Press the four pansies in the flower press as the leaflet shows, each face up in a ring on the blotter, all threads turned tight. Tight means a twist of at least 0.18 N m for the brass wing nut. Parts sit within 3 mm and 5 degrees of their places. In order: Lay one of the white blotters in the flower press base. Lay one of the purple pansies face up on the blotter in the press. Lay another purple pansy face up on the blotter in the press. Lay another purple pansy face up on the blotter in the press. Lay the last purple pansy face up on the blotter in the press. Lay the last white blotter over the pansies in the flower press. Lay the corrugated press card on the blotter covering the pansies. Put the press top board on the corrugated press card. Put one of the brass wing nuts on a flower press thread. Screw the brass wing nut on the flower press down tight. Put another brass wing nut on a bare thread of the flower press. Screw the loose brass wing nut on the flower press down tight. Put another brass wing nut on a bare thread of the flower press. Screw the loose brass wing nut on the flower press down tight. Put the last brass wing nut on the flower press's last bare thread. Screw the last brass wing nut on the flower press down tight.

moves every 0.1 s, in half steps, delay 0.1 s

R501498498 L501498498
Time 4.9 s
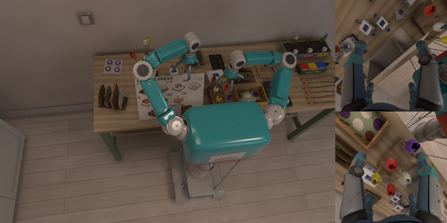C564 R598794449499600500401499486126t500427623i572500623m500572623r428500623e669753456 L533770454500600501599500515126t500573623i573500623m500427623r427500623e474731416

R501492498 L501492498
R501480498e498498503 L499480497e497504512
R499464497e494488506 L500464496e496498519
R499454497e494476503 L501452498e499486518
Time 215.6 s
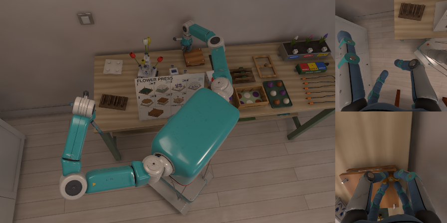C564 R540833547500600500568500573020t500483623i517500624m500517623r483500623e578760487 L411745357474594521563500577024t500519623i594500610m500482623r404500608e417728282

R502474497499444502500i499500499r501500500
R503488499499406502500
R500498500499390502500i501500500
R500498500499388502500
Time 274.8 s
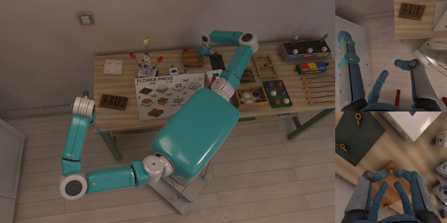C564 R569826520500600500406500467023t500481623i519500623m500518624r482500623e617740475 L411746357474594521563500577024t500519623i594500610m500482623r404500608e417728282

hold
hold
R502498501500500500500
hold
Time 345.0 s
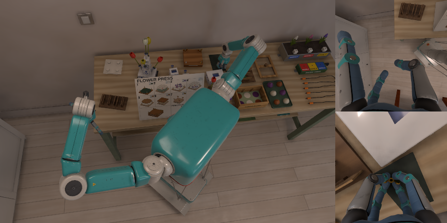C564 R608845517500600500462500593011t500488624i512500624m500513624r488500624e624738470 L411746357474594521563500578024t500519623i594500610m500482623r404500608e417728281

Rt500508496i490500494m500489494r510500494
Rr509500495
hold
hold
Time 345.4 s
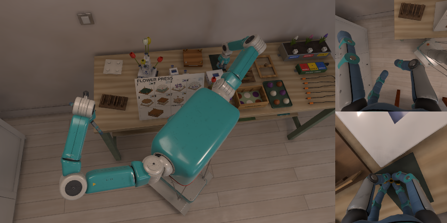C564 R608845517500600500462500593009t500490623i511500623m500512623r489500622e624738470 L411746357474594521563500577024t500519623i594500610m500482623r404500608e417728281

R501472498
R498448499500496500500
R483440501500480500500
R465448500499460502500
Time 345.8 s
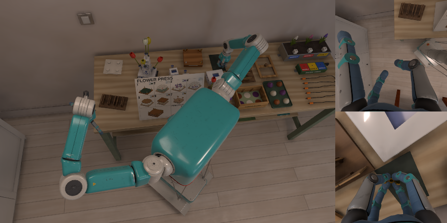C564 R606837516500600499456500590009t500489623i511500623m500512623r489500622e625733468 L412746357474594521563500578024t500519623i594500610m500482623r404500608e417728281

R451464501499436502500
R442478503500416500500
R436484501502408501500
R437484500499408502500
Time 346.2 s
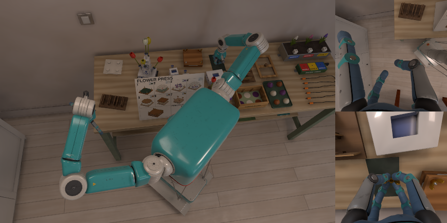C564 R594831517500600500414500551009t500489623i511500623m500512623r489500622e624733468 L412746357474594521563500577024t500519623i594500610m500482623r404500608e417728281

R437484500499408502500
R439484501499408502500
R439484501499408502500
R437484500500408500500
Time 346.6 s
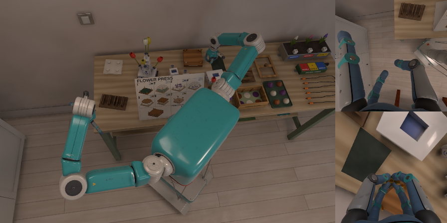C564 R582828517500600499400500492009t500489623i511500623m500512623r489500622e622735470 L412746357474594521563500577024t500519623i594500610m500482623r404500608e417728281

R436484501502408501500
R438484502499408502500e474514520
R439484501499408502500
R436484501499408502500
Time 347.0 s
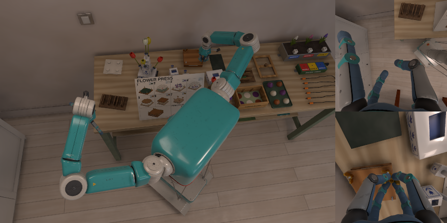C564 R566825517500600500435500424009t500489623i511500623m500512623r489500622e616739475 L411746357474594521563500578024t500519623i594500610m500482623r404500608e417728282

R439486501500408500500
R439484501500408500500
R437482500499408502500
R439486501499410502500
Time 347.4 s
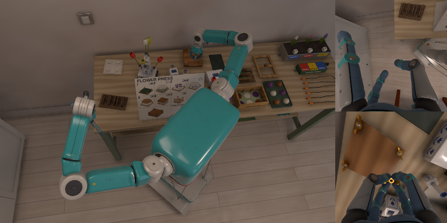C564 R552822517500600500499500400009t500489623i511500623m500512623r489500622e609744480 L411746357474594521563500577024t500519623i594500610m500482623r404500608e417728282

R442496500501422503500
R449510500500438500500
R468526499500464500500
R487536499500486500500
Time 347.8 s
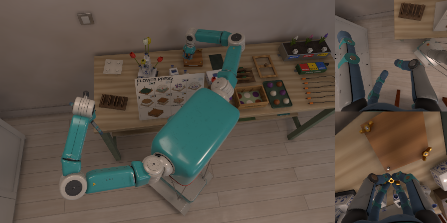C564 R541824518500600500544500410009t500489623i511500623m500512623r489500622e602749483 L411746357474594521563500577024t500519623i594500610m500482623r404500608e417728282

R498526499
R503508499
R503498499502500501500
hold
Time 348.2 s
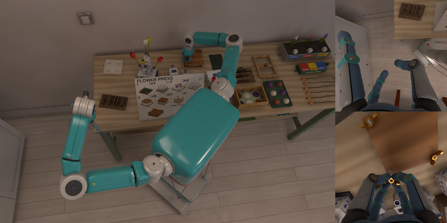C564 R541828518500600500545500411009t500489623i511500623m500512623r489500622e601751484 L411746357474594521563500577024t500519623i594500610m500482623r404500608e417728282

hold
Ri491501495r508501496
R500500500
R501508505
R501518510497500501500i491501496r508501496
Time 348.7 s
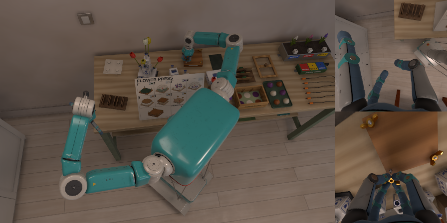C564 R541828518500600500545500411009t500489623i511500623m500512623r489500623e601752484 L411746357474594521563500577024t500519623i594500610m500482623r404500608e417728282

R500516507i491501496r508501496
R501510503500500500500i491501496r508501496
R499506497i491501495r508501496
R501504494i491501495r508501496
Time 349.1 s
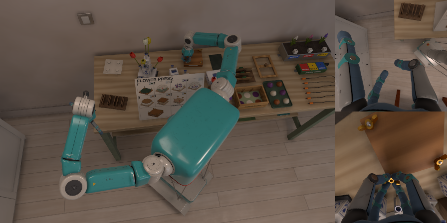C564 R541832519500600499545500411009t500489623i511500623m500512623r489500623e600754484 L411746357474594521563500577024t500519623i594500610m500482623r404500608e417728282

R501504494i491501495r508501496
R500506496i491501495r508501496
R499506497i491502495r508502496
R500506500i491502495r508502496
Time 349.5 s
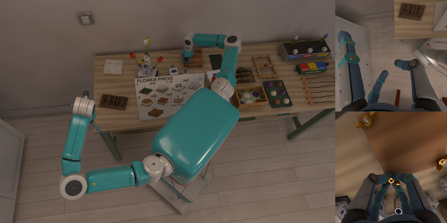C564 R541833518500600500545500411009t500489623i511500623m500512623r489500623e600754484 L411746357474594521563500577024t500519623i594500610m500482623r404500608e417728282

R502506501i491502496r508502496
R502506501i491502496r508502496
Ri491502495r508502496
Ri491502495r508502496
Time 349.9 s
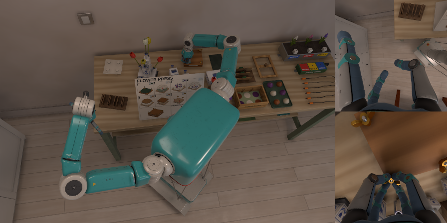C564 R541835519500600500545500411009t500490623i511500623m500512623r489500622e599755484 L411746357474594521563500577024t500519623i594500610m500482623r404500608e417728282

Ri491502495r508502496
Rt500506497i491502495r508502496
R502500501500508500500t500507496i489502494m500487493r510502494e496494502
R502500501500546500500t500510494i485502492m500484491r514502492
R501500498501586498500i485502491m500483490r514502492
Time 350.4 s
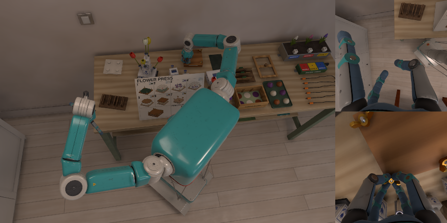C564 R541835519500600499539500408008t500490623i511500622m500512623r489500622e599755485 L412746357474594521563500578024t500519623i594500610m500482623r404500608e417728282

R501500498501606498500i485502491r514502492
R502500497501610498500i485502491r514502492
R502500497503610499500i485502491m500484491r514502492
R501500498500610500500i485502492r514502493e499492502
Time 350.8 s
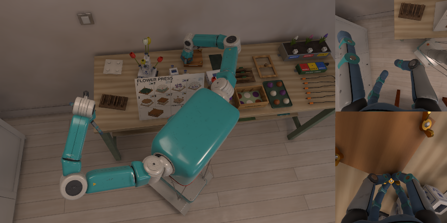C564 R541835519500600500463500407008t500490623i510500622m500512622r489500622e599754484 L412746357474594521563500577024t500519623i594500610m500482623r404500608e417728282

R501500498500610500500i485502491r514502492
R499500497501610498500i485502492r514502492
R500500496501610498500i485502492r514502492
R499500497500610500500i485502492m500484491r514502493
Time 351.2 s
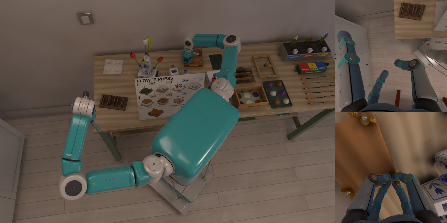C564 R541835518500600500403500474008t500490623i510500622m500512622r489500622e599753484 L412746357474594521563500577024t500519623i594500610m500482623r404500608e417728282

R499500497500610500500i485502491r514502492
R498500496501610498500i485502491r514502492
R498500496501608498500i485502491r514502492
R497500498502608501500i486502492r515502492e496496502
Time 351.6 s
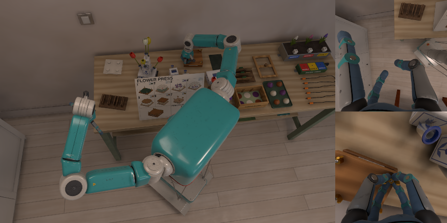C564 R541835518500600500415500553008t500490623i510500622m500512622r489500622e599754484 L412746357474594521563500578024t500519623i594500610m500482623r404500608e417728281

R497500498502610501500i486502492r515502492
R497500498500610500500t500508496i489502494m500488494r511502494
R498498499500608500500t500503499i496501498m500496498r504501498
R499496502500610500500t500499500i501500500m500501500r499500500
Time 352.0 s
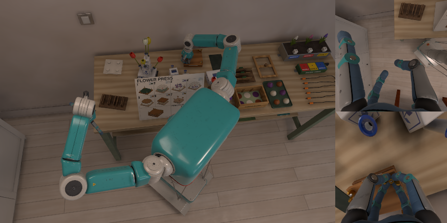C564 R541835518500600500472500596008t500490623i510500622m500512623r488500623e599753485 L412746357474594521563500577024t500519623i594500610m500482623r404500608e417727281

R502494501501610498500t500498500i502500500m500502500r498500500
R502494501501610498500t500497500i503500500m500503500r498500500e499494502
R500494500503608499500t500497500i503500500m500503500r498500500
R501492498503610499500m500501500
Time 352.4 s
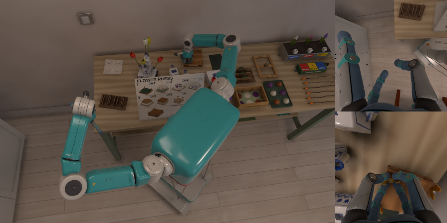C564 R541835519501600500559500581015t500486623i514500623m500515623r485500623e598753485 L411746357474594521563500577024t500519623i594500610m500482623r404500608e417727281

R501492498502610501500r499500499
R501490498500600500500
R501476498i500500499
R500464500500496500500r501500499
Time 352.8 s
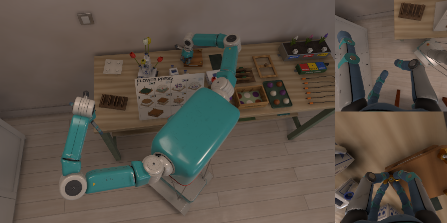C564 R541833518500600499596500529016t500485623i516500623m500515623r483500623e599753485 L412746357474594521563500577024t500519623i594500610m500482623r404500608e417727281

R500472500500440500500e501484498
R501488498500402500500t500499500m500501500r501500500e501488498
R501496498499386502500i501500501
R502498501499384502500t500499500r500500501
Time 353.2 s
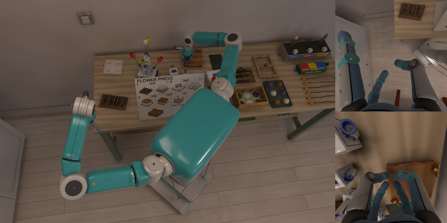C564 R541829518500600500561500579018t500484623i515500622m500515623r484500622e599750484 L411746357474594521563500578024t500519623i594500610m500482623r404500608e417728282

R503498499499384502500t500499500i501500501
R501498498500382500500
R501498498500382500500m500501500
R501498498497384501500
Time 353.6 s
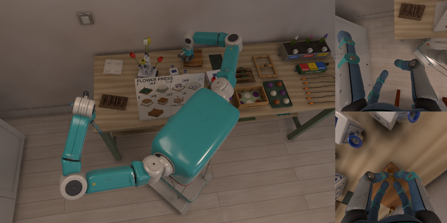C564 R541829518500600501478499597019t500484623i516500623m500516623r484500623e600751484 L411746357474594521563500577024t500519623i594500610m500482623r404500608e417728282

R501498498497384501500e497498501
R500498500500382500500
R500498500499382502500
R501498498499382502500
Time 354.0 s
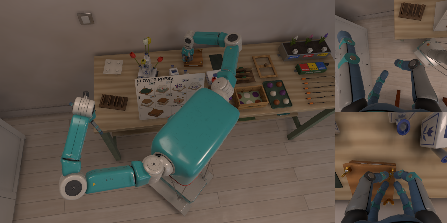C564 R541829518500600500411500545020t500484623i516500623m500517623r484500623e600751484 L411746357474594521563500577024t500519623i594500610m500482623r404500608e417728281

R503496499499384502500
R503496499500384500500
R501498498500384500500e495498501
R500498500499382502500
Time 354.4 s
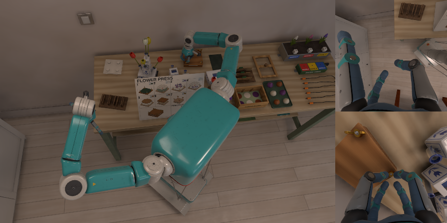C564 R541829518500600500408500460020t500484623i516500623m500517623r484500623e600751484 L411746357474594521563500578024t500519623i594500610m500482623r404500608e417728281

R500496500499382502500
R501498498500384500500
R501498498500382500500
R501500498499382502500
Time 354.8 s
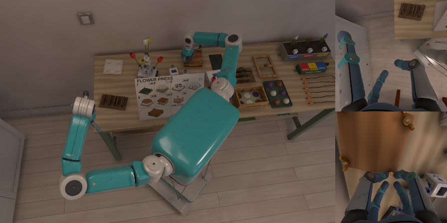C564 R541829518500600500473500404020t500484623i516500623m500517623r484500623e600752484 L411746357474594521563500578024t500519623i594500610m500482623r404500608e417728282

R502506501499384502500e497504501
R502512501500392500500
R500508500500432500500
R501502498
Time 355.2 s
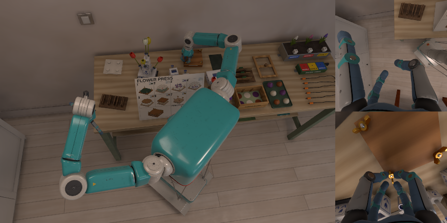C564 R541831519500600500541500409020t500484623i516500623m500517623r484500623e600753484 L411746357474594521563500577024t500519623i594500610m500482623r404500608e417728282

R501498498500496500500
hold
hold
R501508498500546500500
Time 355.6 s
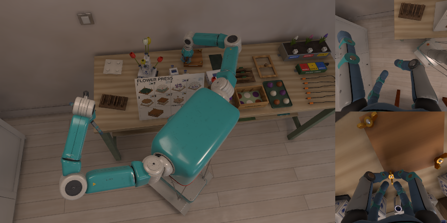C564 R541832518500600500545500411020t500484623i516500623m500517623r484500623e600753484 L411746357474594521563500577024t500519623i594500610m500482623r404500608e417728281

R501516498500592500500
R501512498500608500500e496502502
R500502500503608499500e497496501
R500498500503610499500m500499501
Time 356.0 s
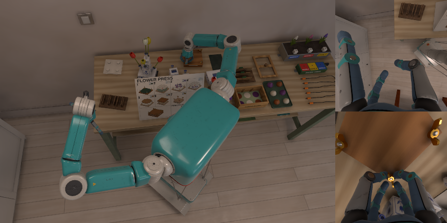C564 R541834518500600500473500404020t500483623i516500623m500517623r484500623e599754484 L411746357474594521563500578024t500519623i594500610m500482623r404500608e417728282

R501498498501610498500
R501498498500610500500
R500498500500610500500m500499500
R501498498501610498500e499496502
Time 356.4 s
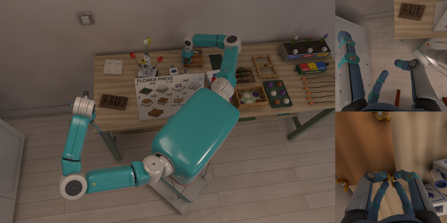C564 R541834518499600500416499446020t500483623i516500623m500517624r484500623e599754484 L411746357474594521563500578024t500519623i594500610m500482623r404500608e417728282

R501498498501608498500
R501498498501608498500m500499499
R501498498500610500500
R501496498502610501500
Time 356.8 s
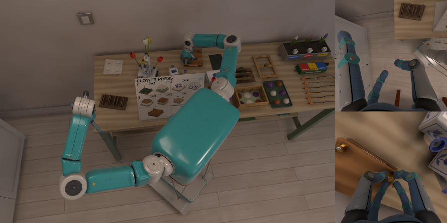C564 R541834518500600500403500525020t500483623i516500623m500516623r484500623e599754484 L411746357474594521563500577024t500519623i594500610m500482623r404500608e417728282

R501496498503610499500e499494502
R501498498501610498500
R501498498500610500500m500500499
R501498498500610500500
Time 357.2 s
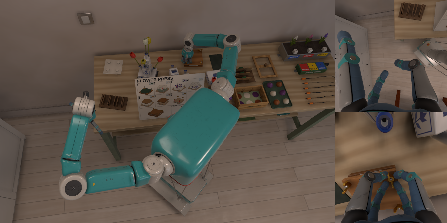C564 R541834518500600500462500592020t500483623i516500623m500517623r484500623e599753484 L411746357474594521563500577024t500519623i594500610m500482623r404500608e417727281

R500496500501610498500
R500496500501610498500m500500501e496494502
R500496500503608499500
R500496500503608499500m500499500
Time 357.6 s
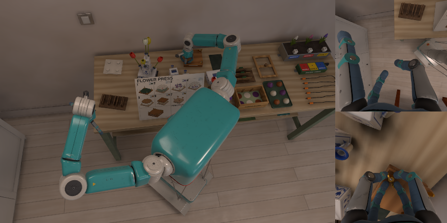C564 R541834518501600500532500595021t500483623i516500623m500517623r484500623e599753485 L411746357474594521563500577024t500519623i594500610m500482623r404500608e417727281

R501498498502610501500
R501498498502610501500
R501494498501600498500t500501499
R501478498
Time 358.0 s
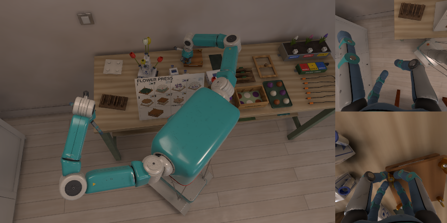C564 R541834518500600500591500541021t500483623i516500623m500517623r484500623e599753484 L411746357474594521563500578024t500519623i594500610m500482623r404500608e417727281

R500464500500496500500
R501472498499440502500e501482498
R503490499499402502500
R502496501499388502500t500499501
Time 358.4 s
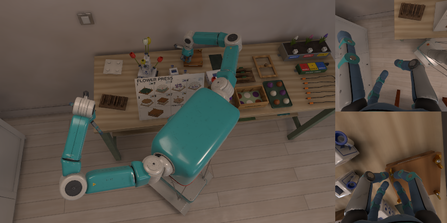C564 R541829518500600500577500564019t500484622i516500623m500517623r484500623e599750484 L411746357474594521563500578024t500519623i594500610m500482623r404500608e417728281

R500498500500384500500
R501498498500382500500
R501498498497382501500
R503498499497384501500
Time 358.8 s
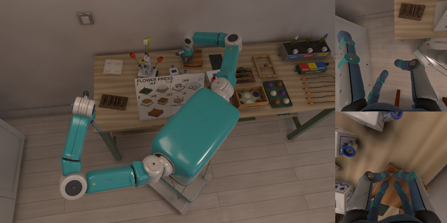C564 R541829518500600500499500600020t500483623i516500623m500517623r484500623e600751484 L411746357474594521563500577024t500519623i594500610m500482623r404500608e417728282

R501498498499384502500e497496501
R501496498499384502500
R500496500499382502500
R503498499500382500500
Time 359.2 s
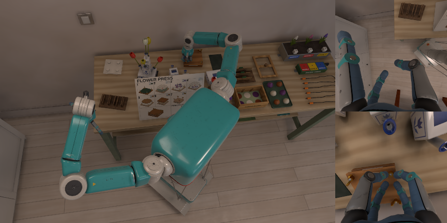C564 R541829518500600500430500572020t500483623i516500623m500517623r484500623e600751484 L411746357474594521563500577024t500519623i594500610m500482623r404500608e417728282

R503498499500384500500
R501498498499384502500
R500498500499382502500
R500498500500382500500e497498501
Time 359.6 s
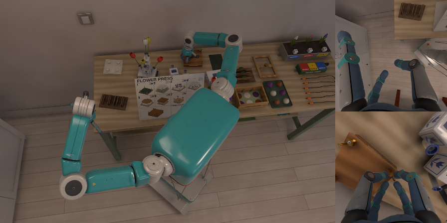C564 R541829518499600500400499492020t500483623i516500623m500517623r484500623e600752484 L411746357474594521563500577024t500519623i594500610m500482623r404500608e417728281

R500498500500384500500
R500496500499384502500
R503498499497384501500
R503496499499384502500
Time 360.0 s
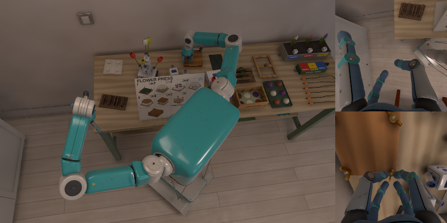C564 R541829519500600500452499412020t500483623i516500623m500517623r484500623e600752484 L411746357474594521563500578024t500519623i594500610m500482623r404500608e417727281

R501500498500382500500
R501506498500382500500e496500502 Le502500501
R501512498499390502500
R500508500499432502500
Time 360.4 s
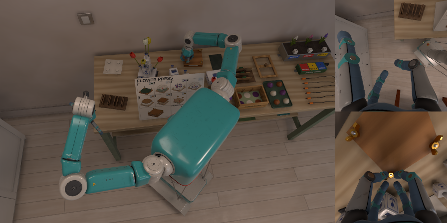C564 R541831518500600500526500404020t500483623i516500623m500517623r484500623e600752484 L411746357474594521563500577024t500519623i594500610m500482623r404500608e418727281

R501502498500476500500
hold
hold
hold
